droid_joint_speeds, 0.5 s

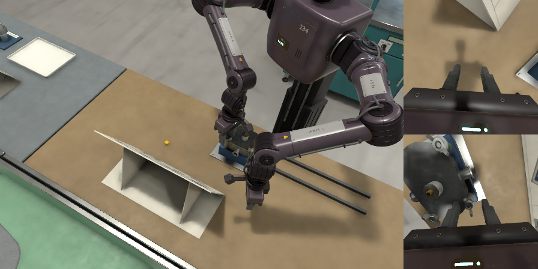R joints 106 -3 -120 92 -58 15 -93, 422 56 113, 0 0 -100, 99 15 0, 43. L joints 104 47 -127 92 -63 9 -83, 505 298 91, -1 0 -100, -60 -80 1, 40. Torso joints 860. Base. Camera 971 598 1088, -38 -49 -78, -82 56 5

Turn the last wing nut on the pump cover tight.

[-0.02, 0.03, 0.03, 0.02, -0.04, -0.03, 0.16, 0.61, 0.00, 0.00, 0.00, 0.00, 0.00, 0.00, 0.00, 0.63, 0.000, 0.000, 0.000, 0.000]
